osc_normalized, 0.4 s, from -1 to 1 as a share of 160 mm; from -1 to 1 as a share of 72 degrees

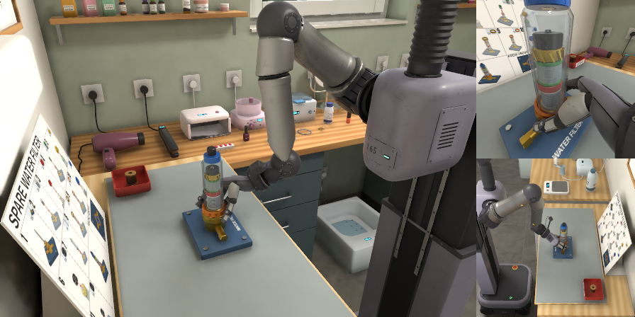R 467 -130 70, 69 29 -67, 40 -92 1, 72, tips 13 -3 105, 20 81 105, 5 81 105, -8 34 54. Base. Camera 652 501 533, -33 -83 -45, -93 37 -1

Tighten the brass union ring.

[0.016, -0.004, 0.002, 0.000, 0.000, 0.510, -0.79, 0.000, 0.000, 0.000, 0.000, 0.000, 0.000, 0.000, 0.000, 0.000, -0.005, -0.003, 0.007, 0.000, 0.000, 0.000]
